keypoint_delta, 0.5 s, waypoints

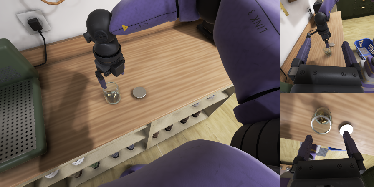R -87 340 281, -5 100 5, 66 -1 75, 68. L -251 126 113, 84 7 53, 48 34 -81, 68. Camera 460, 0 84 54, 100 0 0

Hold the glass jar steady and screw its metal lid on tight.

R574528519528500472486500509 L502500500499500501499499501
